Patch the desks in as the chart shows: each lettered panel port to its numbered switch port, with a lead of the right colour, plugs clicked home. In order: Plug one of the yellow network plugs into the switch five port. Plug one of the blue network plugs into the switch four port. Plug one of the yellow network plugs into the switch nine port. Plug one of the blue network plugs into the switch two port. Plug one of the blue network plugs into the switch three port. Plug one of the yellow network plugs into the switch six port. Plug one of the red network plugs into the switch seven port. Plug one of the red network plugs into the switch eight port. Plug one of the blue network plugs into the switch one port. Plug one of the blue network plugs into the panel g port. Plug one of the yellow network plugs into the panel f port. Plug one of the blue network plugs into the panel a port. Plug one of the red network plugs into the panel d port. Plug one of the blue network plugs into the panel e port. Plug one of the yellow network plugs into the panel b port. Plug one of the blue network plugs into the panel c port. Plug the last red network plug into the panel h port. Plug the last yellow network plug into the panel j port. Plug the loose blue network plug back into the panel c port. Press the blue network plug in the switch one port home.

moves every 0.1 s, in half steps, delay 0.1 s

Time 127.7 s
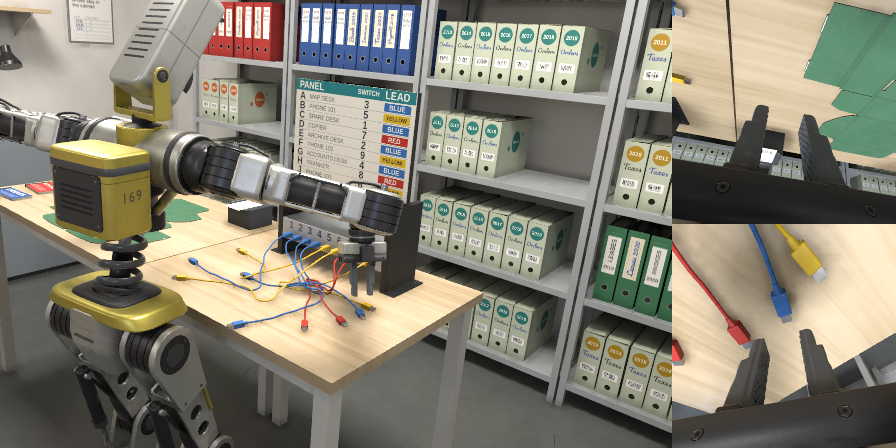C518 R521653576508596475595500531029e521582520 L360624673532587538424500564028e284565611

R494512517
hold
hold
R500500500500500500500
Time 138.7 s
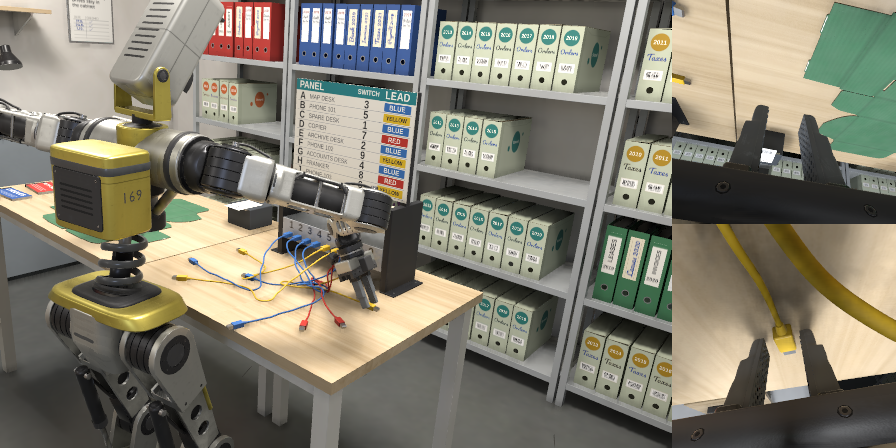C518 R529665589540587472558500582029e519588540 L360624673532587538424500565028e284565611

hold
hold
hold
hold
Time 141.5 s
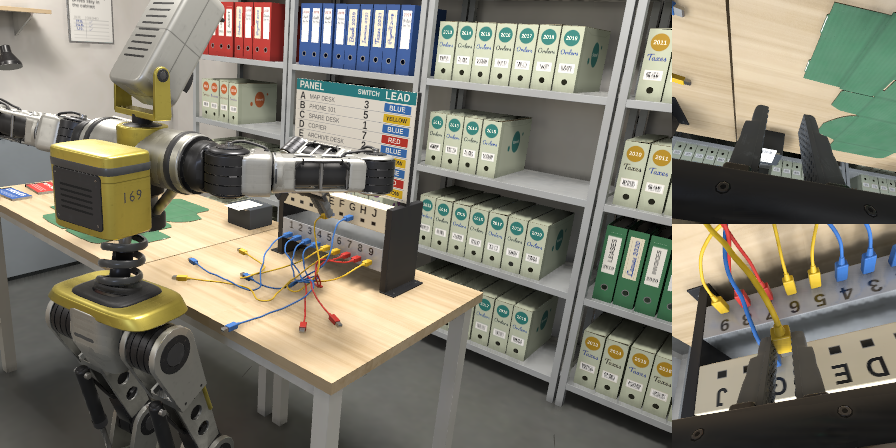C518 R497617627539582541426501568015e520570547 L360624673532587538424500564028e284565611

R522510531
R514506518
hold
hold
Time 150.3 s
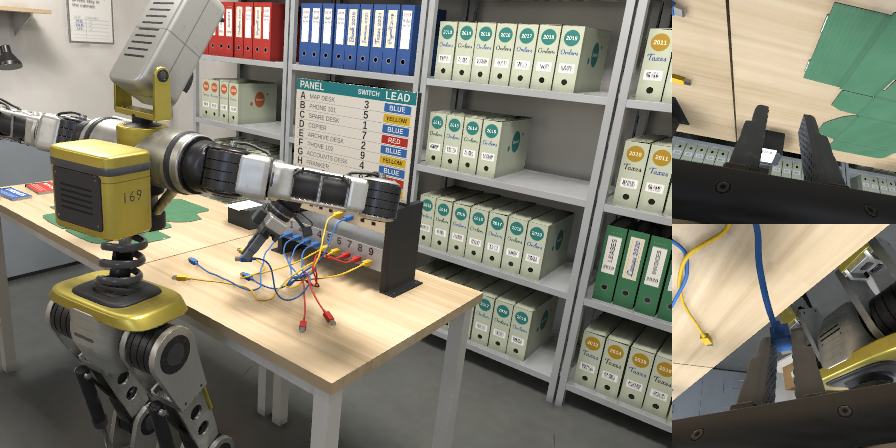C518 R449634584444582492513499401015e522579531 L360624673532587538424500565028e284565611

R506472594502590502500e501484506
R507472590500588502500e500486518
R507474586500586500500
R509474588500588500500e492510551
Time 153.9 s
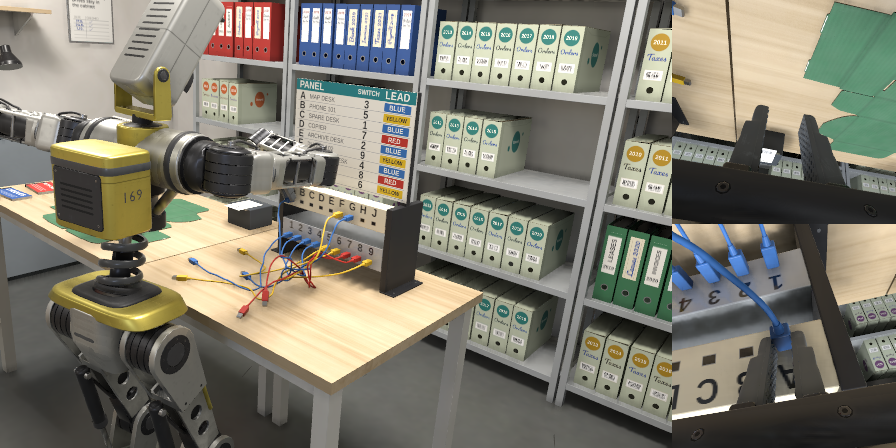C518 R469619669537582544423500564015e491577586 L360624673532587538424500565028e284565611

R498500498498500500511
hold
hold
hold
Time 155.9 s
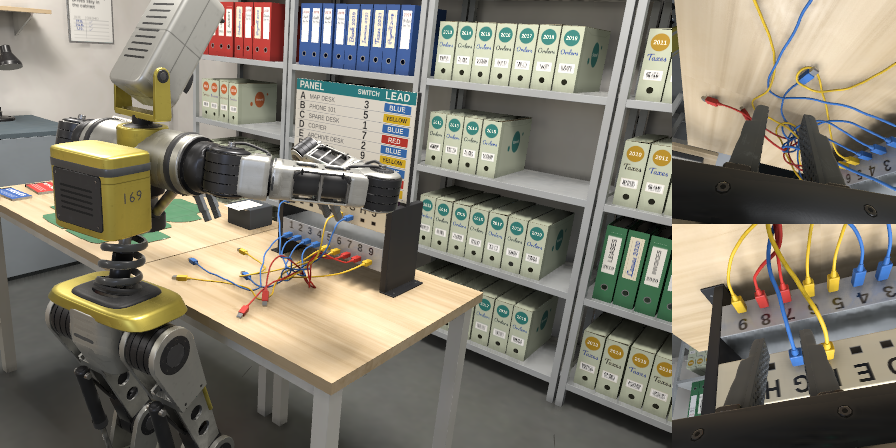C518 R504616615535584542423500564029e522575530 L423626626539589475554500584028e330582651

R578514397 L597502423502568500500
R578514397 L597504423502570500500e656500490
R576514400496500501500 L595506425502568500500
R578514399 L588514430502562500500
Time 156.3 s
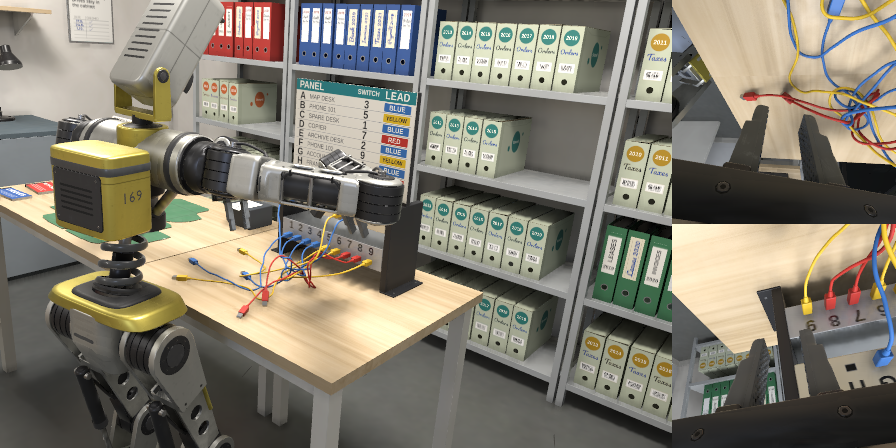C518 R520619593534585541423500564029e519572501 L443627609521589460589500547028e363584653

R578514399498502502500 L575526438502554500500
R574512402498502502500 L550538453500538500500
R567512411e452482438 L530550468500522498500
R554510431498500500500 L514558482502510498500
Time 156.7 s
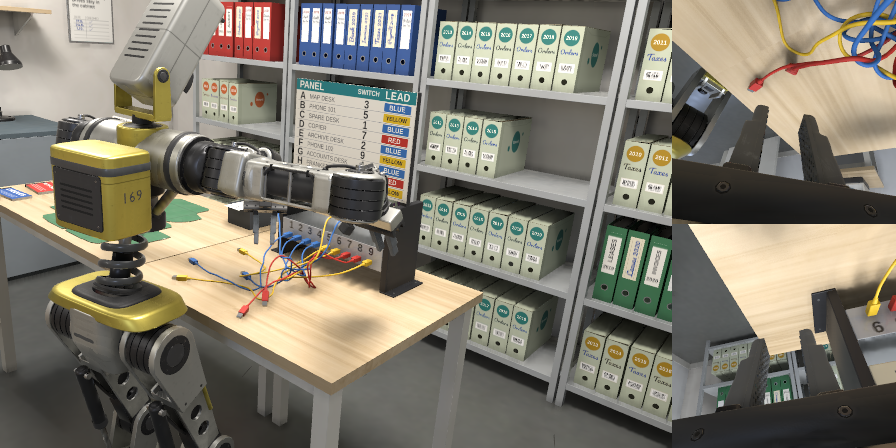C518 R536622572532586539424500564029e507565480 L459632596503590456600501509028e389586643

R536506453 L506562487
R519504475498500500500 L503564490
L503564490
L501556490
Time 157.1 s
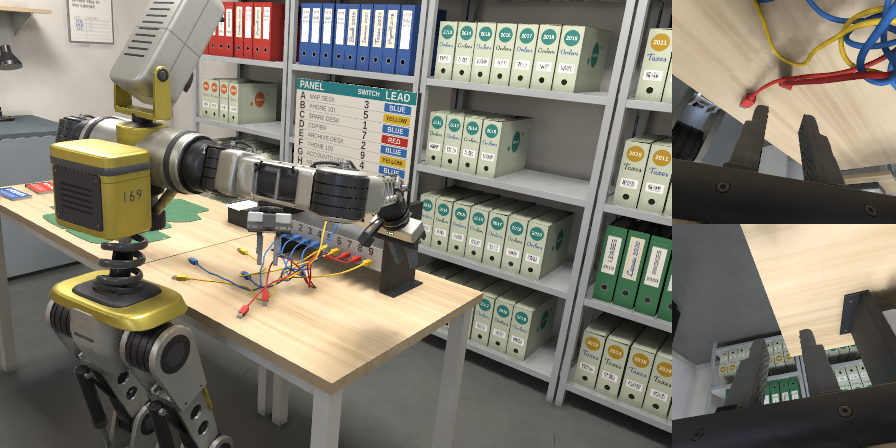C518 R545624561532587539423500564029e502563474 L461645593502590456600500504028e392592639

L499546492
L499526496500500500500
L500510500
hold
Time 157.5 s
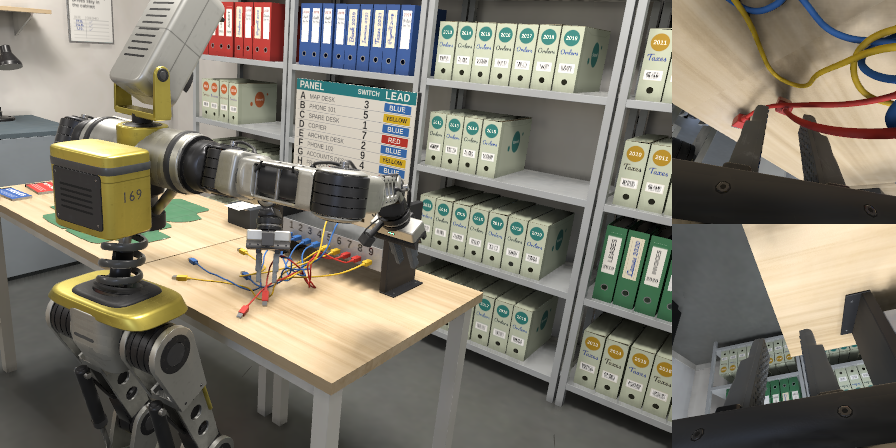C518 R545624561532587538423500564029e502563474 L461655591502590456600500504028e392597637

L500500500
hold
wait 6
L499500494512500496497e507482505
L500500486524502495497
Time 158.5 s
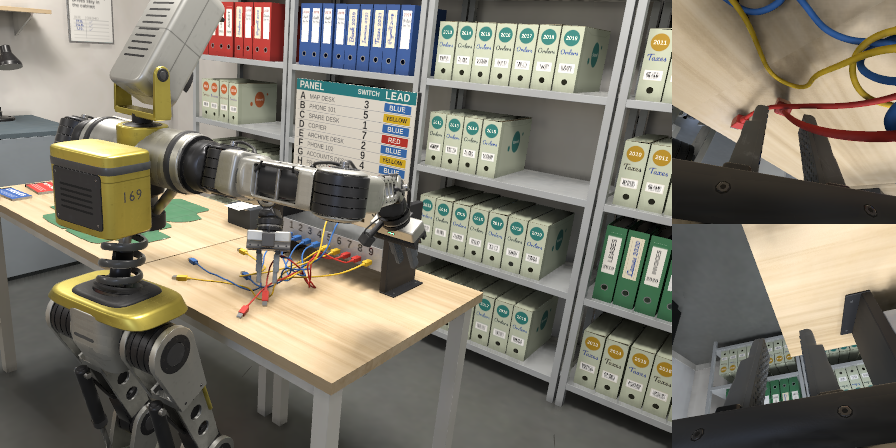C518 R545624561532587538423500564029e502563474 L461655591502590456600500504028e392597637

L499498480533502494500
L501498478539502491500
L499498478541504491500
L499496476541506493500
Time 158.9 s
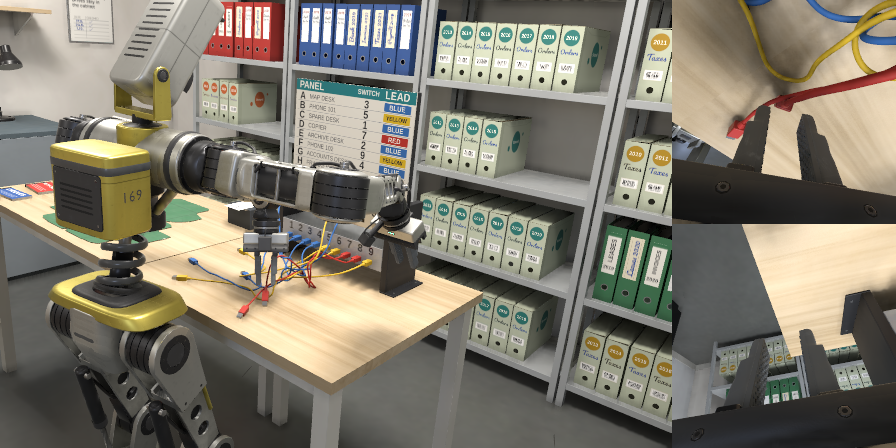C518 R545624561532587538423500564029e502564474 L461655588506597478600494502025e396591636

L501496476541506493500
L501496478541506493500
L499504478537506493500
L499516478533506494500e536506453
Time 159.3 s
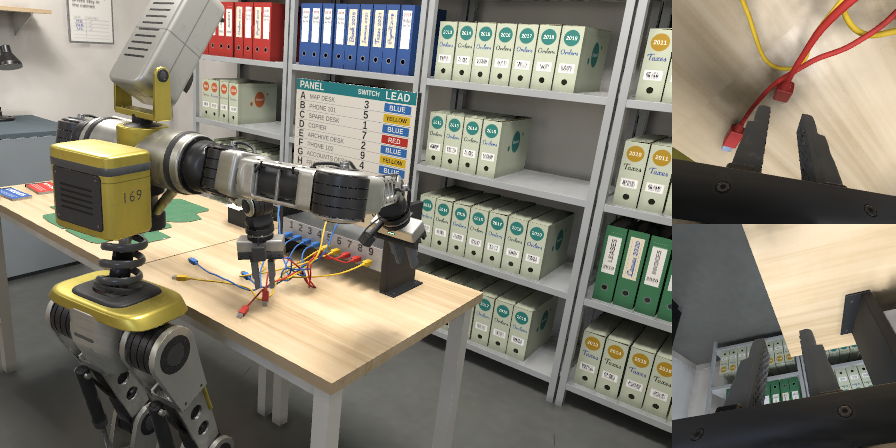C518 R545624561532587538423500564029e502564474 L461654583512599508599489495025e406585630

L500532482520504497500e518534463
L501542490508500499500e499550478
R500500500 L501538504e489544493
L498526514e484530504
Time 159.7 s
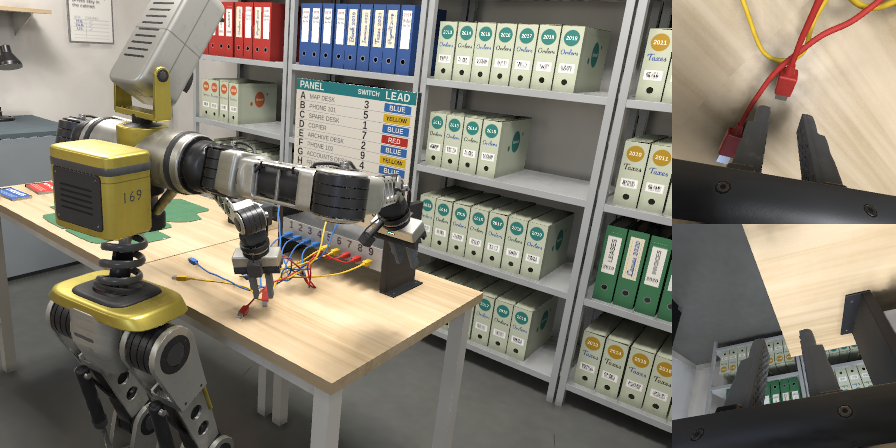C518 R545624561532587538423500564029e502564474 L461660579515596523599487491025e410590622

L499512524
L500500528
L500494528
L499492522
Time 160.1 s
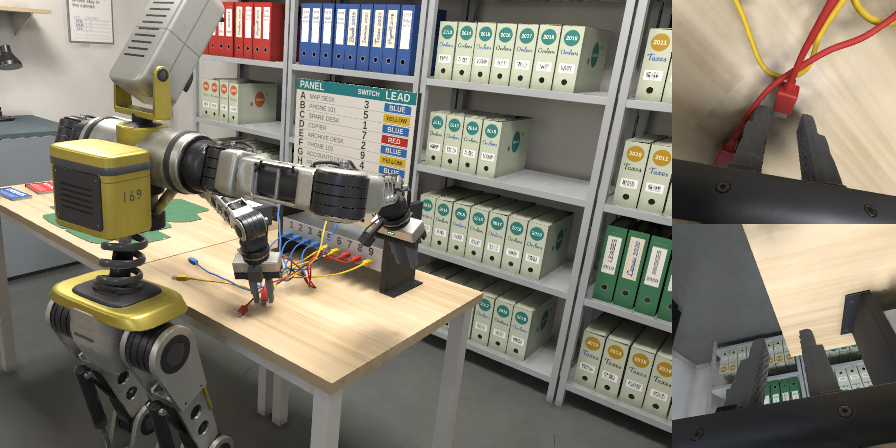C518 R545624561532587538423500564029e502563474 L461663584515596523599487491025e407594624

L498496512
L499498504500500500474
hold
hold
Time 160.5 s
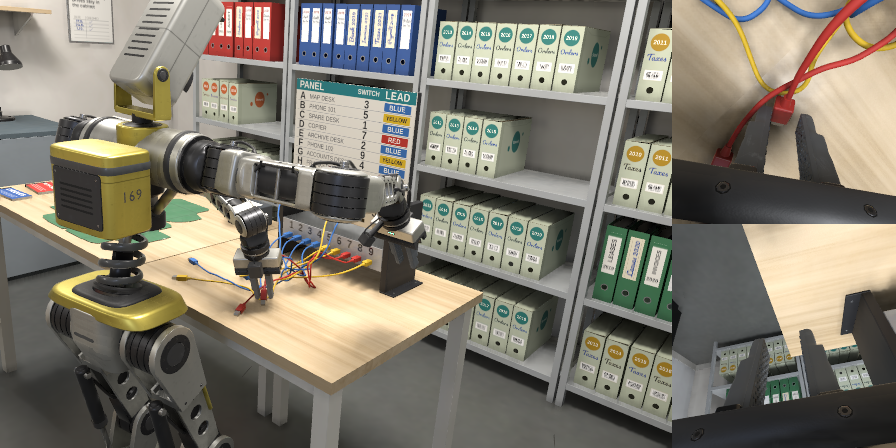C518 R545624561532587538423500564029e502563474 L461662587515596523599487491015e406593626

hold
hold
hold
L498480496
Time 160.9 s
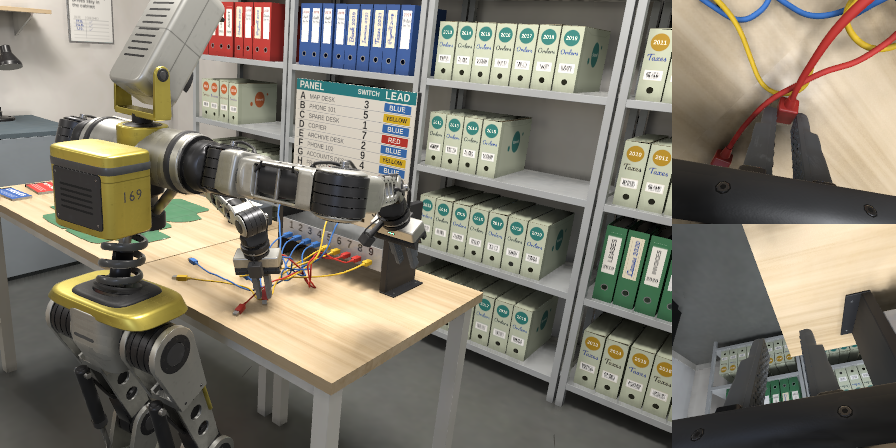C518 R545624561532587538423500564029e502563474 L461662587515596523599487491014e406593626

L497458494
L495434493
L495420493
L495410495498498500500
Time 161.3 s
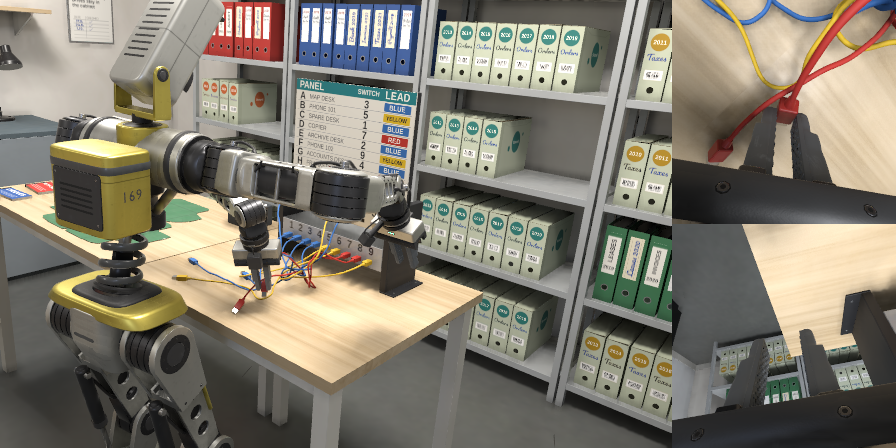C518 R545624561532587538423500564029e502563474 L460654586515596523599487491014e406589627

L498412500496490501500
L504428518488464502500
L511448537478436499500
L519466550471420496500
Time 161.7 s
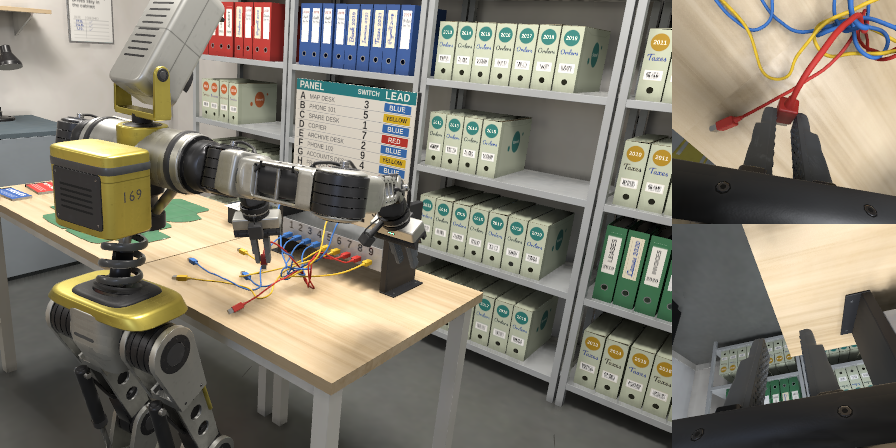C518 R545624561532587538423500564029e502563474 L460636586512597520599487503014e406582630

L521476556471416492500
L523478557472414485500
L526478559473414481500
L528478561477414479500e463512527
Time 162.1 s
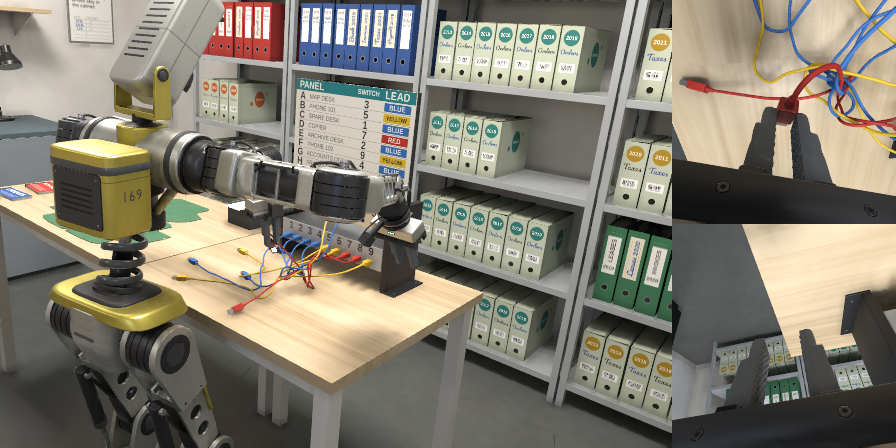C518 R545624561532587538423500564029e502563474 L464630597511599505578488562014e400586635

L528478563481414476500
L528476565484414472500
L528476565488416469500
L529476567494416469500
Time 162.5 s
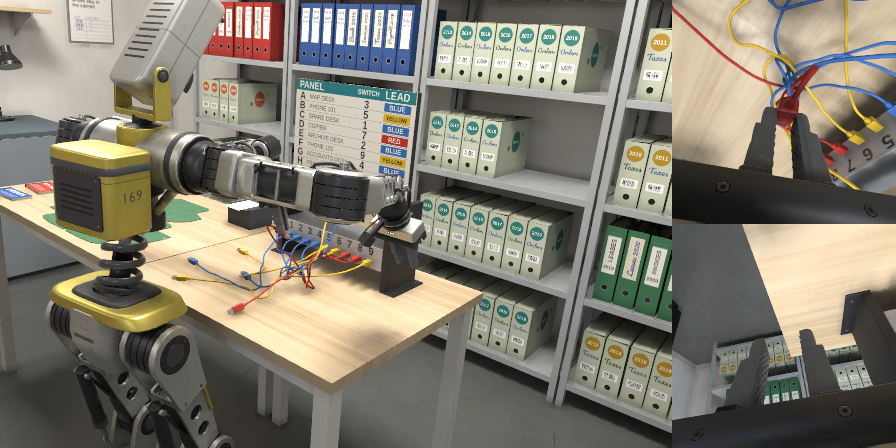C518 R545624561532587538423500564029e502564474 L470625611527596502523492597014e392589640

L529476569498416468500
L527476571502416467500
L526474573506418469500
L525480569511428474500
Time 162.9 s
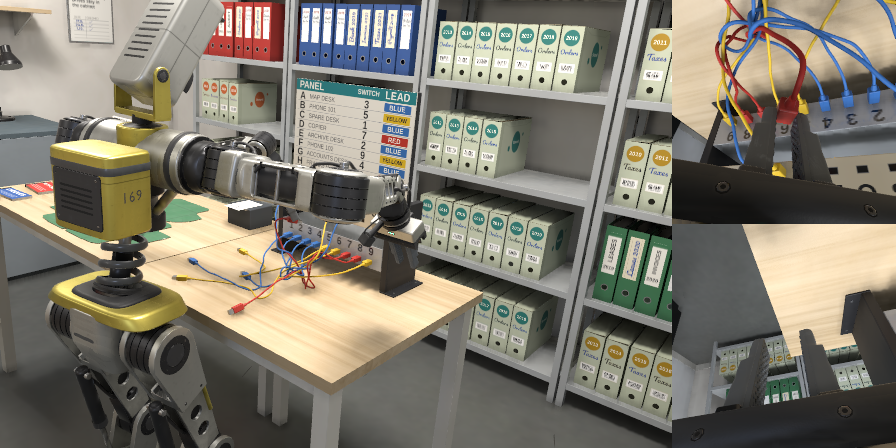C518 R545624561532587538423500564029e502564474 L476620626542588521461496592014e389592641

L526488565512442480500
L527496557508462487500
L528502547505480493500
L527506539e511488495
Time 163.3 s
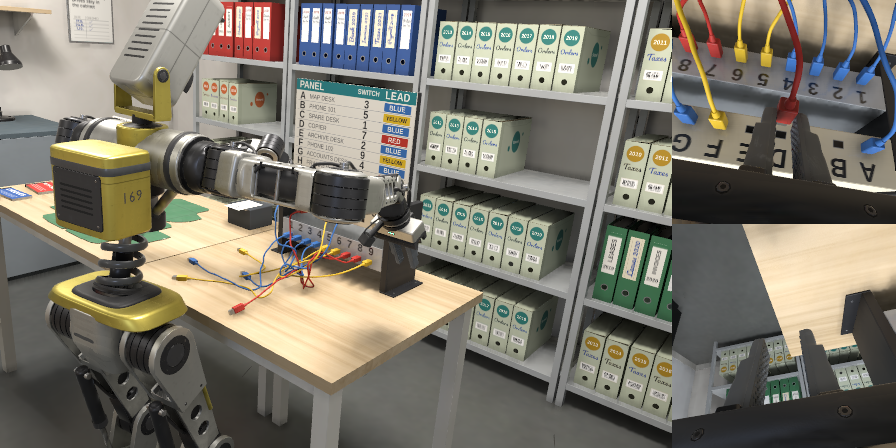C518 R545624561532587538423500564029e502564474 L482617640540580545426499567014e394591638

L524508531502498498500
L514506518
hold
L500500500
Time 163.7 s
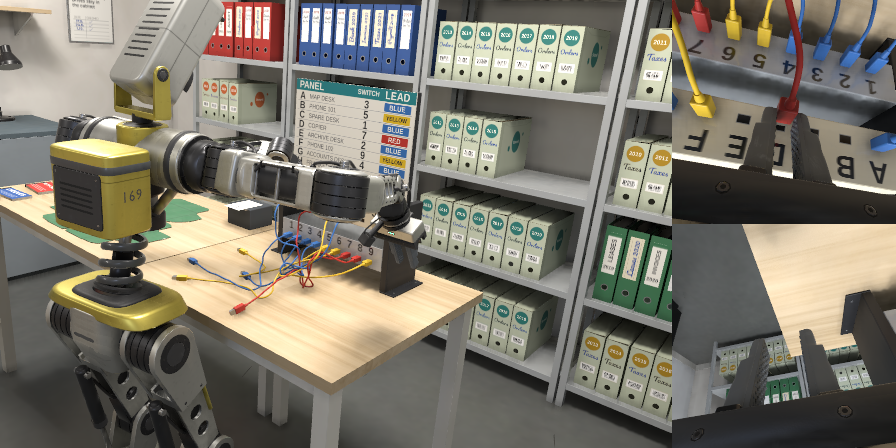C518 R545624561532587538423500564029e502563474 L487619646540578548423500564014e396590637

L500500500
hold
hold
hold
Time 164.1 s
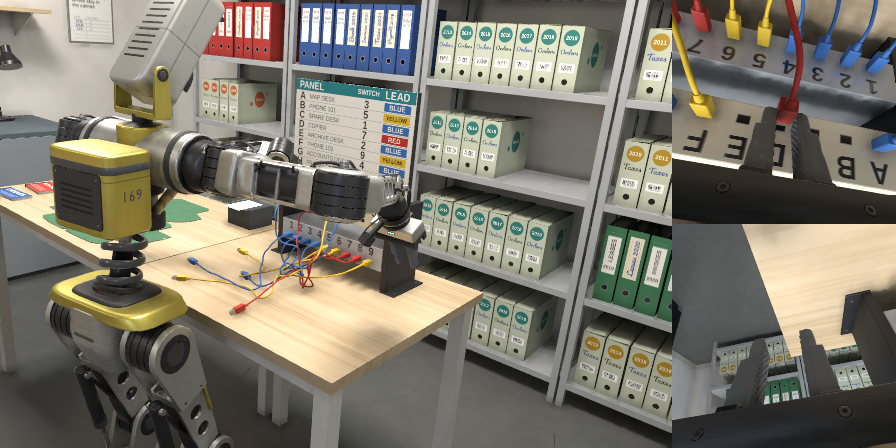C518 R545624561532587538423500564029e502563474 L487619646540578548423500564014e396590637

hold
hold
hold
L505500507502500500500
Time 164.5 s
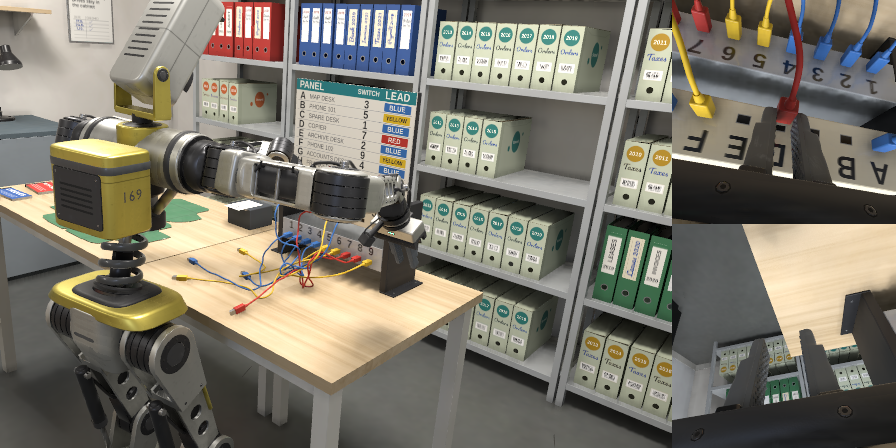C518 R545624561532587538423500564029e502563474 L487619646540578548423500564014e396590637

L510502515504500498500
L512500519
L512500517
L514498514
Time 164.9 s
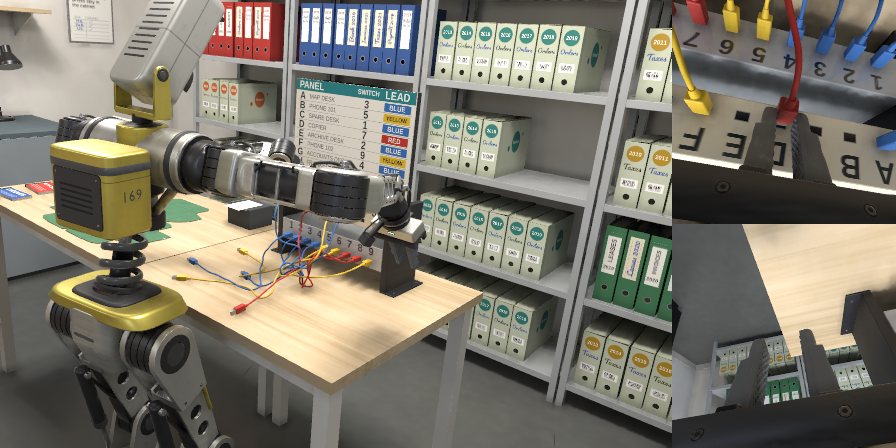C518 R545624561532587538423500564029e502563474 L488619649541577549423500564014e397590637

L514500516
L515500520
L517500520
L515500520
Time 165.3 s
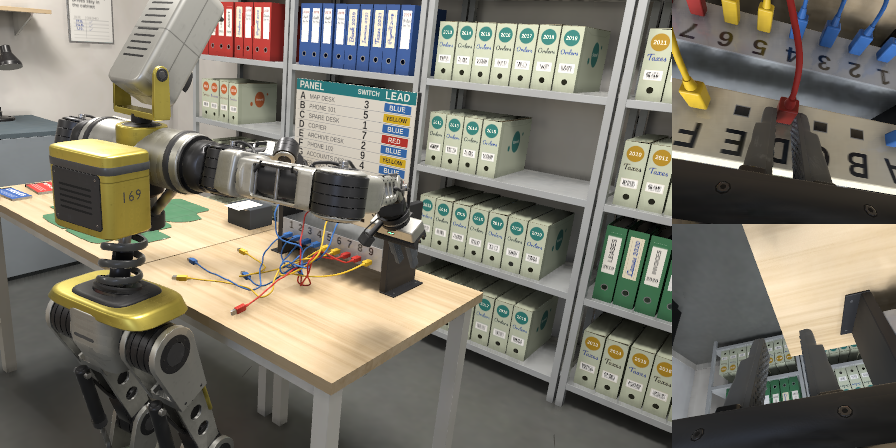C518 R545624561532587538423500564029e502563474 L490619651540578548424500564014e398589636

L508500513
L503500506
L498500500
L498500498
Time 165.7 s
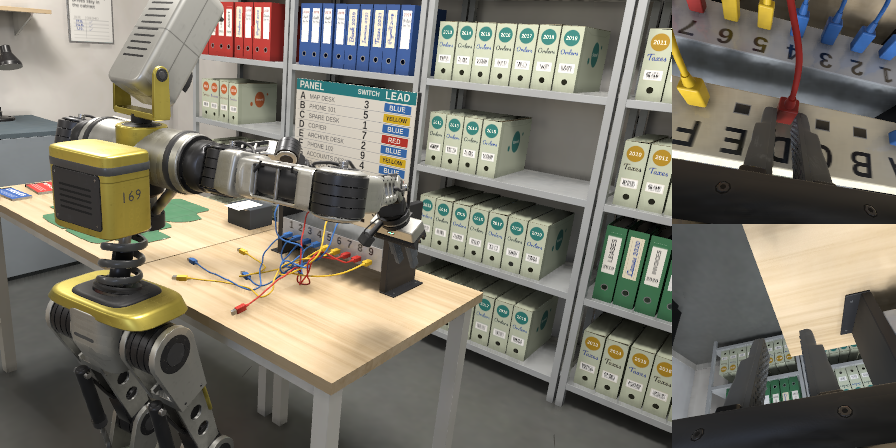C518 R545624561532587538423500564029e502563474 L491619651540578548423500564014e399588635

hold
hold
L498500500500500500511
hold
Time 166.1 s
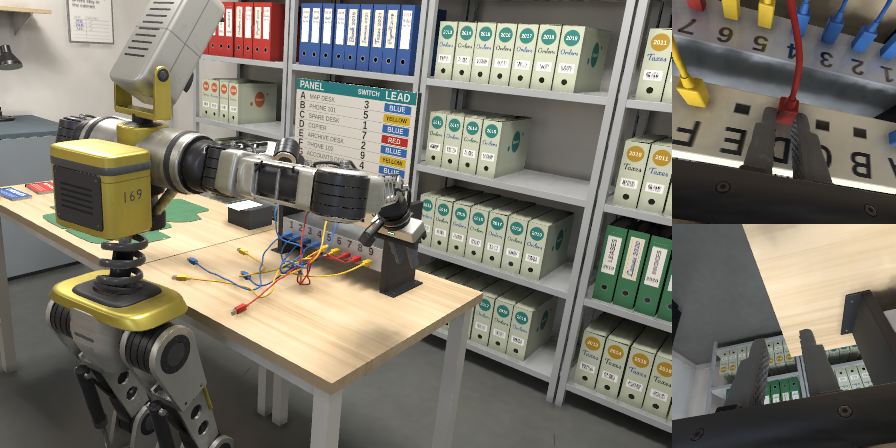C518 R545624561532587538423500564029e502563474 L491619651541577549423500564014e398589636

hold
hold
L495492495
L490476487
L477466479498494500496
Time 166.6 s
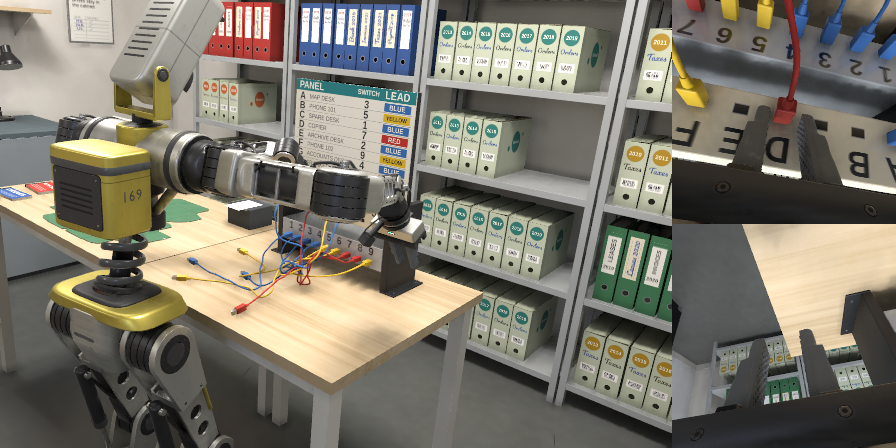C518 R545624561532587538423500564029e502563474 L490618651541577549423500564025e398589636

L458466471495482505500e497488506
L437486468489464507500e502494502
L417514468479440511500e507512491
L403538466473424511500e503518492
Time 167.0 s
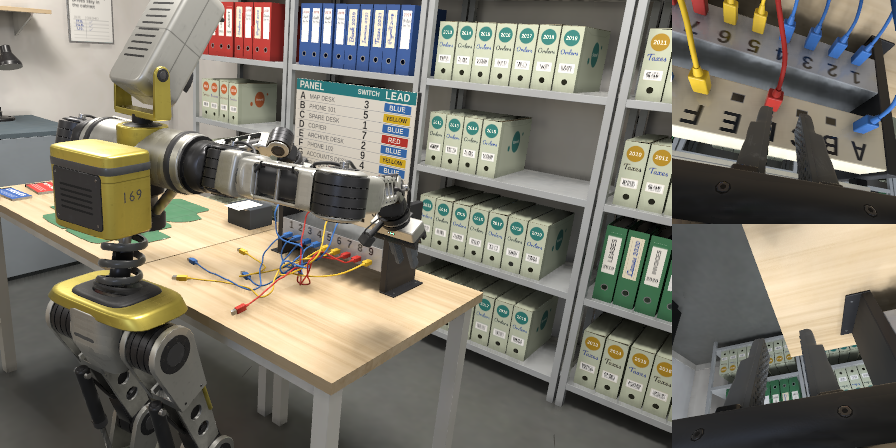C518 R545624561532587538423500564029e502564474 L482612646532580551416500554021e397587637

L398544463469420510500e491506505
L396544461469418506500e476498519
L398544461468416500500e462492531
L406548462471420496500e450496535
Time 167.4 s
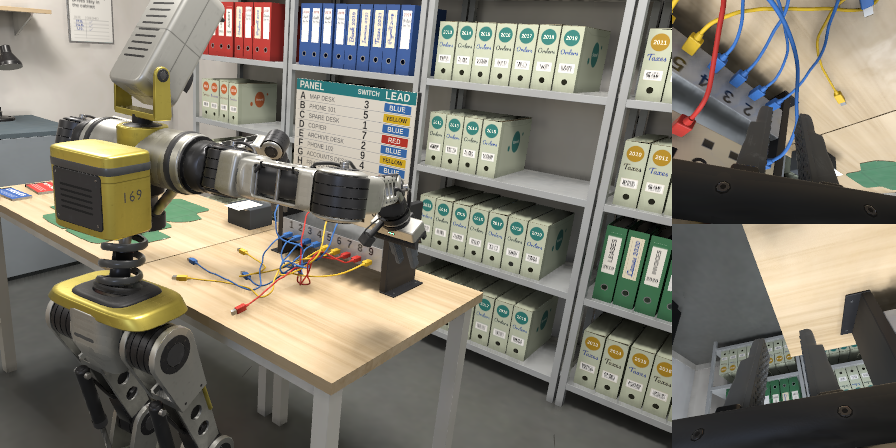C518 R545624561532587538423500564029e502564474 L461621638501591541400501500021e395589638

L419554468475430495500e444502533
L438560476479448495500e449504527
L460564485487466496500e458498521
L477564493494482499500e475502511
